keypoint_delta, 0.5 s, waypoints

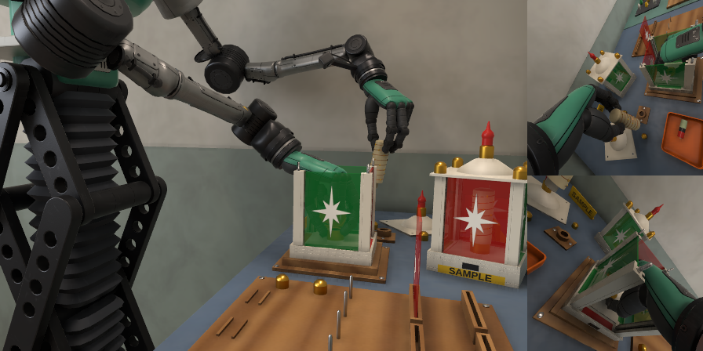R 117 173 679, 15 97 -18, 95 -19 -24, 20, tips 15 29 124, 24 64 125, 6 63 125, -10 42 56, -22 42 51. L 238 47 850, -2 100 1, -45 -2 89, 23, tips 15 -27 124, 24 -66 125, 6 -65 125, -10 -42 56, -22 -41 51. Base. Camera 1028, 0 13 99, 100 0 0

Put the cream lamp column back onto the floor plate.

R499503501515498497487503504t501513496i499493498m500494498r500499501l501499501 L500500500507500487493499513t502485496i499507498m500507497r500500500l501501501 B500500500
